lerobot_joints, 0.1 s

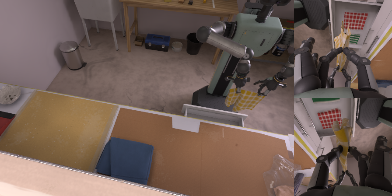R joints 113 32 -104 108 -70 23 -10, 492 -70 975, -4 22 -97, -100 0 4, 0, tips 0 -7 146, 23 89 140, 0 9 148, -23 78 145. L joints 116 32 -105 109 -69 25 -8, 491 73 992, -3 -22 -97, 100 2 -3, 0, tips 0 9 146, 23 -77 145, 0 -6 148, -23 -78 145. Torso joints 670. Base. Camera 1455 -513 1979, -59 -13 -79, -23 97 1
{"right_j1.pos": 113.1, "right_j2.pos": 31.5, "right_j3.pos": -103.7, "right_j4.pos": 108.4, "right_j5.pos": -69.7, "right_j6.pos": 22.8, "right_j7.pos": -9.9, "right_grip.pos": 0, "right_thumb_x.pos": 0.0, "right_thumb_y.pos": -7.3, "right_thumb_z.pos": 145.7, "right_index_x.pos": 23.0, "right_index_y.pos": 88.6, "right_index_z.pos": 140.3, "right_middle_x.pos": 0.0, "right_middle_y.pos": 9.4, "right_middle_z.pos": 148.1, "right_ring_x.pos": -23.0, "right_ring_y.pos": 78.2, "right_ring_z.pos": 145.2, "left_j1.pos": 116.3, "left_j2.pos": 31.9, "left_j3.pos": -104.8, "left_j4.pos": 109.0, "left_j5.pos": -69.0, "left_j6.pos": 24.8, "left_j7.pos": -7.9, "left_grip.pos": 0, "left_thumb_x.pos": 0.0, "left_thumb_y.pos": 9.2, "left_thumb_z.pos": 146.1, "left_index_x.pos": 23.0, "left_index_y.pos": -77.5, "left_index_z.pos": 145.1, "left_middle_x.pos": 0.0, "left_middle_y.pos": -6.2, "left_middle_z.pos": 148.4, "left_ring_x.pos": -23.0, "left_ring_y.pos": -77.9, "left_ring_z.pos": 145.3, "t1.pos": 670.3, "forward.pos": 0.0, "left.pos": 0.0, "turn_left.pos": 0.0}

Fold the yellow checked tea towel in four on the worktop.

{"right_j1.pos": 113.5, "right_j2.pos": 31.5, "right_j3.pos": -103.4, "right_j4.pos": 108.2, "right_j5.pos": -70.1, "right_j6.pos": 23.3, "right_j7.pos": -9.9, "right_grip.pos": 0, "right_thumb_x.pos": 0.0, "right_thumb_y.pos": 19.1, "right_thumb_z.pos": 130.1, "right_index_x.pos": 23.0, "right_index_y.pos": 89.1, "right_index_z.pos": 139.9, "right_middle_x.pos": 0.0, "right_middle_y.pos": -29.5, "right_middle_z.pos": 122.3, "right_ring_x.pos": -23.0, "right_ring_y.pos": 78.2, "right_ring_z.pos": 145.2, "left_j1.pos": 116.7, "left_j2.pos": 31.9, "left_j3.pos": -104.5, "left_j4.pos": 108.8, "left_j5.pos": -69.4, "left_j6.pos": 25.4, "left_j7.pos": -8.0, "left_grip.pos": 0, "left_thumb_x.pos": 0.0, "left_thumb_y.pos": -17.6, "left_thumb_z.pos": 129.8, "left_index_x.pos": 23.0, "left_index_y.pos": -77.7, "left_index_z.pos": 144.6, "left_middle_x.pos": 0.0, "left_middle_y.pos": 33.4, "left_middle_z.pos": 120.7, "left_ring_x.pos": -23.0, "left_ring_y.pos": -77.5, "left_ring_z.pos": 145.5, "t1.pos": 644.5, "forward.pos": 0.0, "left.pos": 0.0, "turn_left.pos": 0.0}
